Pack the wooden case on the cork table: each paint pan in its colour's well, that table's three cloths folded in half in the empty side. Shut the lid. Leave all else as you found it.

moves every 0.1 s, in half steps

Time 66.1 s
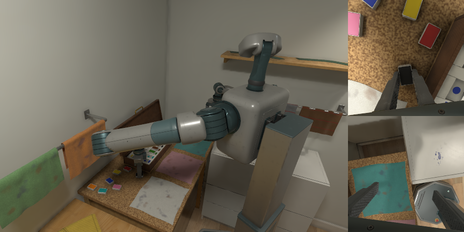C527 R583681586500600500575500434128e667632580 L455730489500600500488500599029e436622417

L502500498500500500497
L502498498500500500497
L502492498
L500484498
L500466500
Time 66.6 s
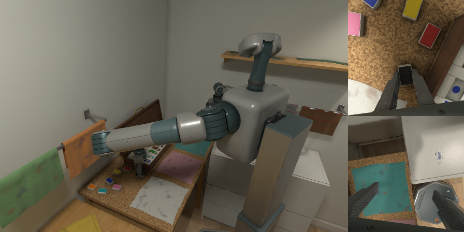C527 R583681586500600500575500434128e667632580 L455729489500600500488500599029e436622417

L500444500
L500418500
L502394502500500500497e486446485
L508394519500504500497e488444511
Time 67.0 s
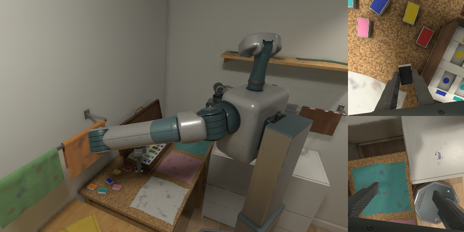C527 R583681586500600500575500434128e667632580 L455717489500600500488500599029e434616414

L522412555500512500497e494456550
L533442589500520500497
L543468614498526500497
L545486625500528500500
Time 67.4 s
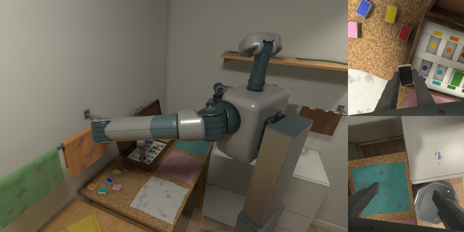C527 R583681586500600500575500434128e666632580 L461707505500600499500501600029e435611430

L548494629500528500500
L548498627502528500500
L548498627502528500500e544506628
L548498627502528502500
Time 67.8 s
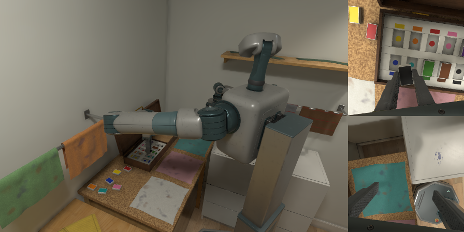C527 R584681586500600500575500434128e667632580 L467707523501600499514500599029e439613444

L548496629502528502500
L548498629500528502500
L546498627502528500500
L544502619502526500500
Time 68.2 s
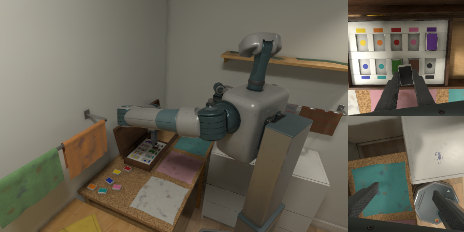C527 R584681586500600500575500434128e667632580 L475707544500600499529501596029e449614464

L539508606502524500500
L532520581502518502500
L522534553502512502500e553522556
L510540528
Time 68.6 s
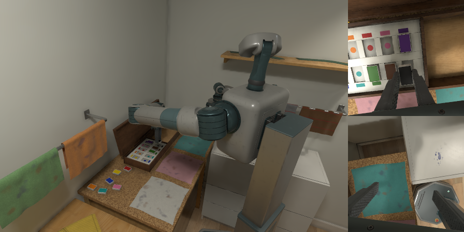C527 R584681586500600500575500434128e667632580 L479711557500600499538501593029e460617477

L504536511502504500500
L500526502
L502514498500502500497
hold
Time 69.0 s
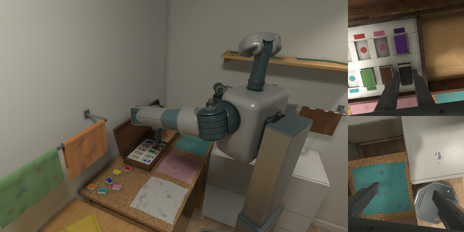C527 R583681586500600500575500434128e666632580 L480715558500600500539500592029e462620479

L499500496500500500497
L499498496500500500497
L499498496502500500497
L500496498502500500497
L500496498500500500497
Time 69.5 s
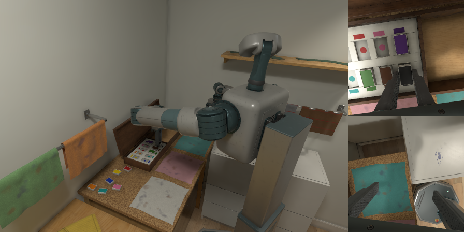C527 R584681586500600500575500434128e667632580 L480715558500600500539500592029e462620479

hold
hold
L501498496500500500497
L501498496500500500497
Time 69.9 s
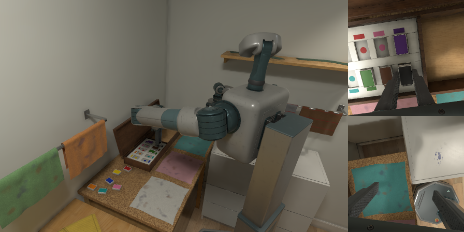C527 R584681586500600500575500434128e667632580 L480715559500600500539500592029e462620480

hold
hold
L499504496502500502497
L499510496502498502497
L497514497
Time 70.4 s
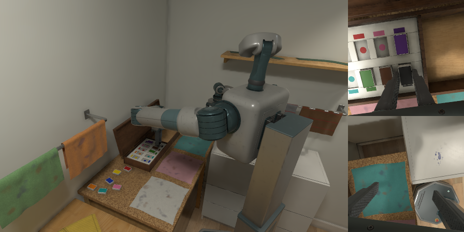C527 R584681586500600500575500434128e667632580 L480716558500600500539500592029e462620479

L499514496
L499514496
L501512496
L499508496500500500497
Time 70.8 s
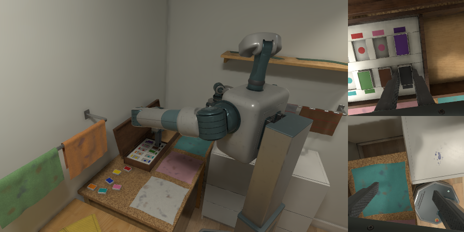C527 R584681586500600500575500434128e667632580 L480719558500600500538500592029e463622479

L499504496
L500502498
hold
hold
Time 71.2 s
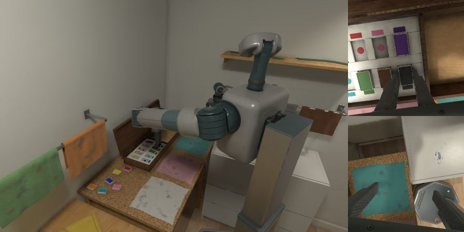C527 R584681586500600500575500434128e667632580 L480720558500600500538500592029e463623479

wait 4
L497496497
hold
hold
L497498497500500500510
L497498497500500500508
hold
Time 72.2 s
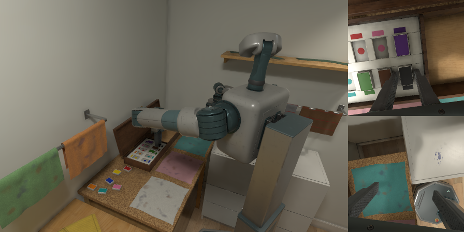C527 R584681586500600500575500434128e667632580 L479719558500600500538500592037e463623479

hold
hold
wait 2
L502490498
L501478496
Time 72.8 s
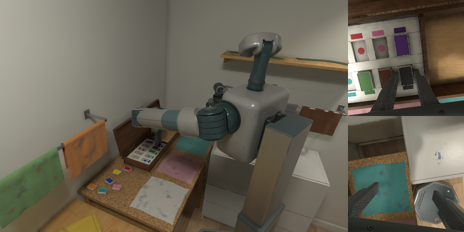C527 R584681586500600500575500434128e667632580 L479719558500600500539500592037e463623479

L499456496
L496442489
L484440463503498503500e462462473
L469450433503496505500e441458445
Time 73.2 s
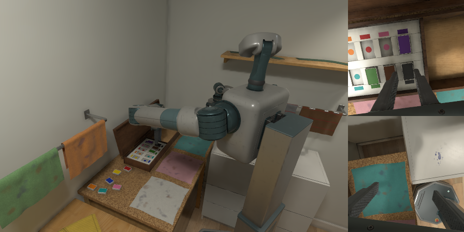C527 R584681586500600500575500434128e667632580 L478711556499600501538500592037e460618477

L453468404502494508500
L445484387502494508500
L444492381502492508500
L441496380502492508503
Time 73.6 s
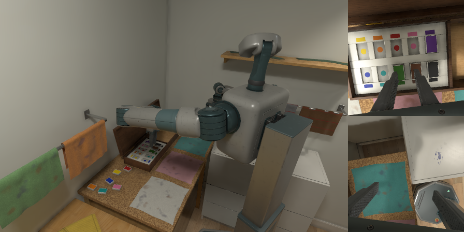C527 R583681586500600500575500434128e667632580 L470708539494600502535500594037e448614463

L441498380502492508500e445486395
L441498380502492508500e451486396
L441498380502492508500e455482393
L443498377502492508500
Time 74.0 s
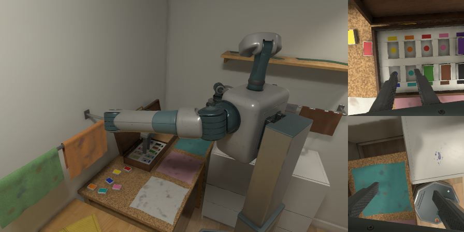C527 R584681586500600500575500434128e667632580 L460708521490599503531500595040e440611446

L441498378502492508500
L441498378502494508500
L441498378502494508500
L441498378502492508500e481486385
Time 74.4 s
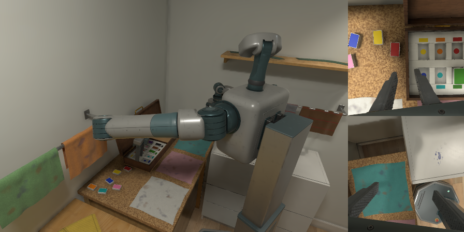C527 R583681586500600500575500434128e667632580 L450708499485599504527500596040e433609422

L443498379502492510500e486482386
L441496380502492510500
L443496379502492510500
L441496380502492508500
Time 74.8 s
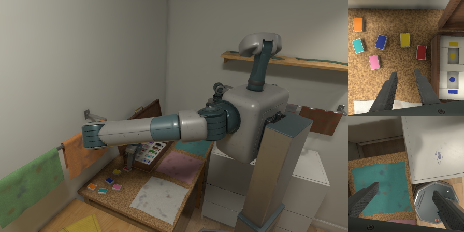C527 R583681586500600500575500434128e667632580 L442708483480598505523500597040e432607408

L443498379502492508500
L442502384502492508503e512484387
L442520402502494508500
L443542426501496506500
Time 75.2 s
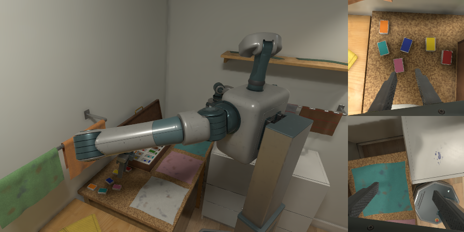C527 R583681585500600500575500434128e667632580 L432709465476597505519499598043e434605389

L450564458
L459576482
L471574496
L482568502
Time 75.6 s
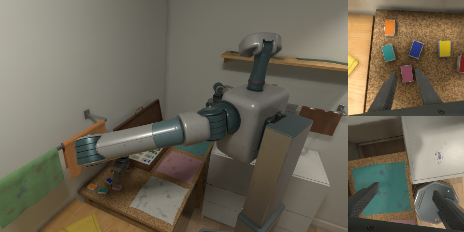C527 R583681586500600500575500434128e666632580 L426721462475597505519500598043e435609387

L490558500e498524531
L498546498e499520525
L502534498
L502522500
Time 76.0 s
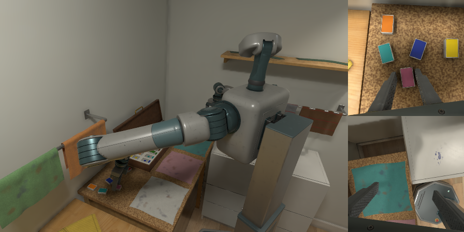C527 R583681586500600500575500434128e666632580 L425728462475597505519500598043e435612390

L500512500
hold
hold
L502498500500500500497
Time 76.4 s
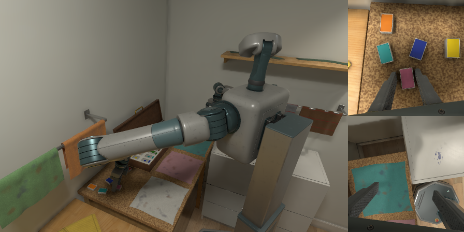C527 R583681586500600500575500434128e667632580 L424730462475597505519500598043e435613391

hold
L504498499500500500497
L502498498500500502497
L502498498500500502497
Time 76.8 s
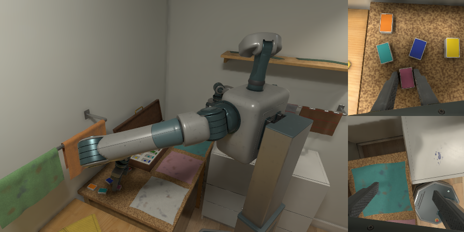C527 R583681586500600500575500434128e667632580 L425730462474597505519500598036e435613391

L502498498500500500497
L502498498500500500497
L502498500500500500497
L502498500500500500497
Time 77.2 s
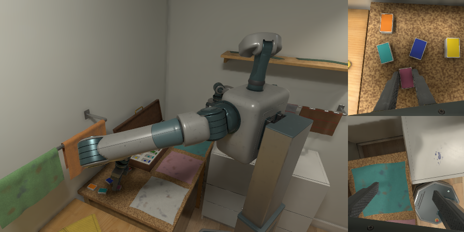C527 R583681586500600500575500434128e666632580 L425730462474597505519500598030e435613391

L502500500500500500497
L502498498500500500497
hold
L502498498500500500497
L500498498500500500497
L500498500500500500497
L500498500500500500497
L502498500500500500497
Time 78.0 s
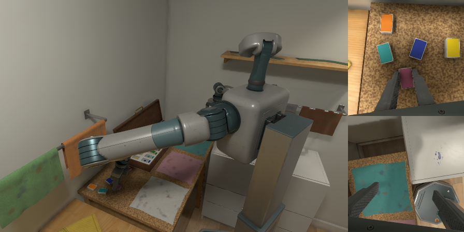C527 R583681586500600500575500434128e666632580 L425730462475597505519500598029e435613391

L502500500500500500497
L502500498500500500497
L502494498500500500497
L502484498500500500497
L504466499500500500497
L508444498500500500497
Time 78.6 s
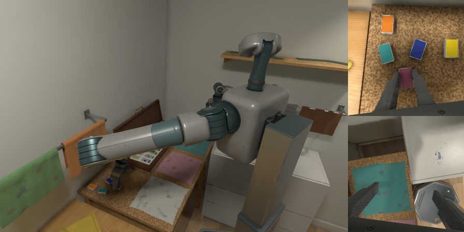C527 R583681586500600500575500434128e666632580 L425727462475597505519500598029e435613390

L518420498500500500497
L532398495500500500497e498454472
L542398515500500500497
L548416551500504500497
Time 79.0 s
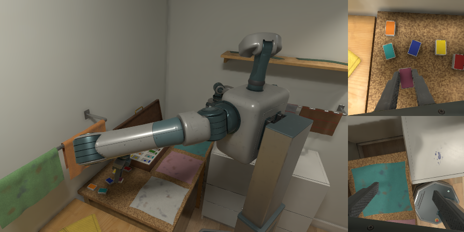C527 R583681585500600500575500434128e667632580 L429712463474597505519499598029e435606386

L548446588500506500497
L545472615500508500497
L542488628500508500500e487510632
L541496632500508500500
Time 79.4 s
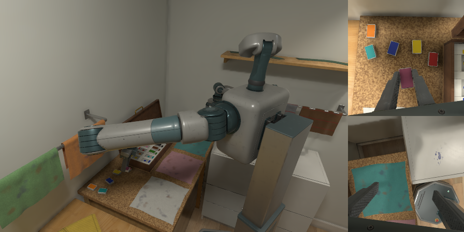C527 R583681586500600500575500434128e666632580 L436708481475597506523500597029e433606399

L539496633500508500500
L541498632502510500497
L541498632502510500497
L541498632502510502497e520512633
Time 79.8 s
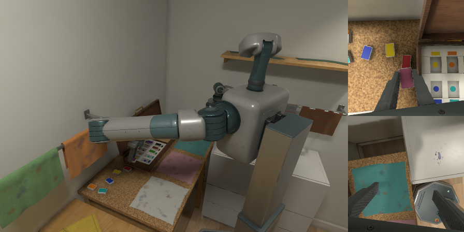C527 R583681586500600500575500434128e666632580 L442708502475597507527500596029e433609420

L539498633500508502497
L537496635502508502497
L539498633502508500497
L539498633502510500497e545514625
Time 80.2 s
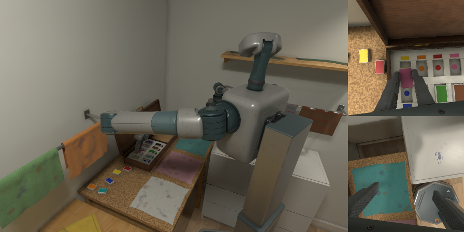C527 R584681586500600500575500434128e667632580 L449708526475597508532500595029e439611445

L538498631500510500497e551512624
L538496631502510500497e555506621
L537498623502508500497e559512612
L533502614502508502497
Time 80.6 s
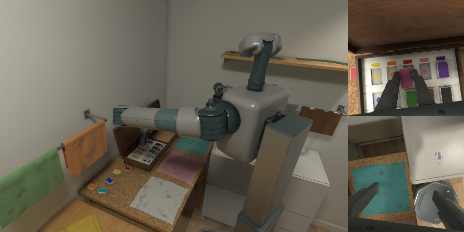C527 R584681586500600500575500434128e667632580 L454708544476597509536500593029e446612459

L528514590502506502497
L519530561502504502497
L510536535502502500497
L503534514502502500497
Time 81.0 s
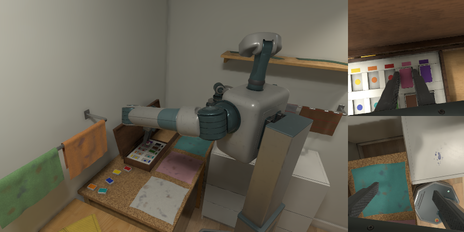C527 R584681586500600500575500434128e667632580 L457712555476597510538500592029e453616470

L501524504502502500497
L500512498500500500497
L502504498500500500497
L502500498
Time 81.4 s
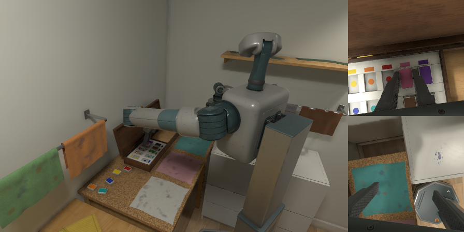C527 R584681586500600500575500434128e667632580 L457715555476597510539500592029e454618471

hold
hold
L501504496500502500497
L503508495500502502497
L503514495500502502497
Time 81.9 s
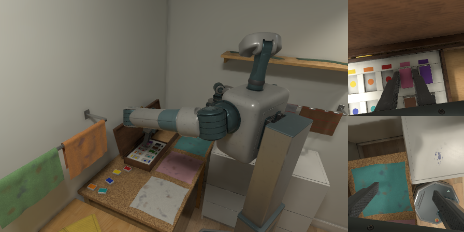C527 R584681586500600500575500434128e667632580 L457716555476596510539500592029e455618471

L502514498500500500497
L502514498500500500500
L500510498
L500508498
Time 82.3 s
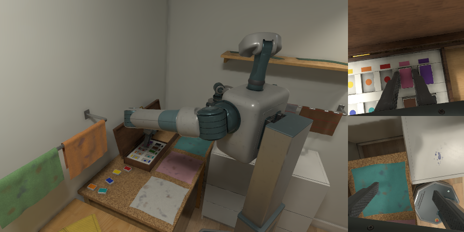C527 R584681586500600500575500434128e667632580 L457718555476597510539500592029e455620471

L500504498500500500497
hold
hold
hold
L499498496500500500510
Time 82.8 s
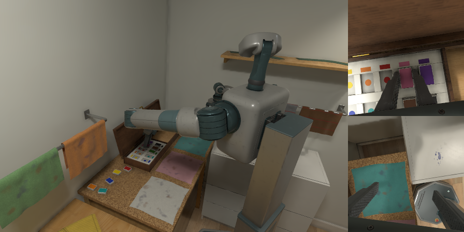C527 R584681586500600500575500434128e667632580 L457719555476597510539500592029e456620471

L499498496500500500508
hold
hold
hold
L502498498
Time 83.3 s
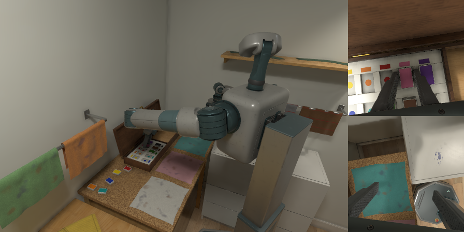C527 R584681586500600500575500434128e667632580 L457719555476597510539500592037e456620471

hold
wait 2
L499490496
L499478496e497484503
L499456494
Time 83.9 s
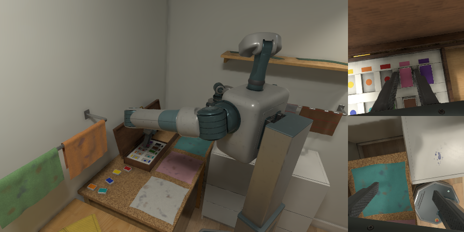C527 R584681586500600500575500434128e667632580 L457717555476597510539500592037e456620471

L496440489
L484440463500502500500
L467450433
L452470402500504500500e440472413
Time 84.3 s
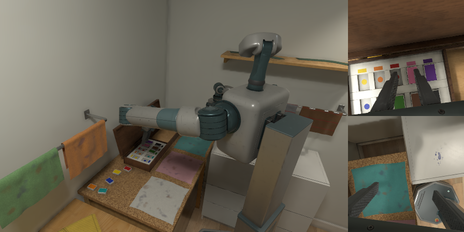C527 R584681586500600500575500434128e667632580 L454709549476596510540500592037e451614467

L445484387e439478398
L443492379500504500500e442478390
L443496379500504498500e447484387
L443498377e453484387
